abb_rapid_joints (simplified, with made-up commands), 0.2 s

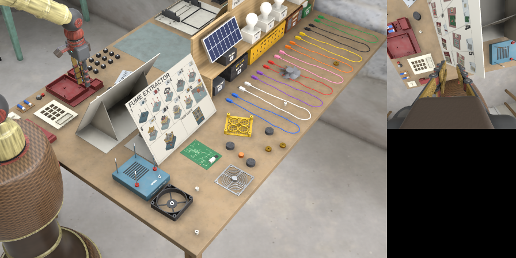R joints -15 -12 32 113 -2 47 10, 419 98 1091, 0 -2 -100, 10 -99 2, 28. Torso joints 278. Base. Camera -101 -1406 2323, 41 58 -70, 82 -58 0
MoveAbsJ [-15.0,-11.8,31.8,113.4,-1.7,46.6,10.2], v10, fine, tool0;
g_MoveTo 28.0;
Set_torso [277.7];
Set_base [0.0,0.0,0.0];

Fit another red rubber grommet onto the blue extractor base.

MoveAbsJ [-21.2,-10.0,33.5,113.2,0.2,43.3,16.6], v300, fine, tool0;
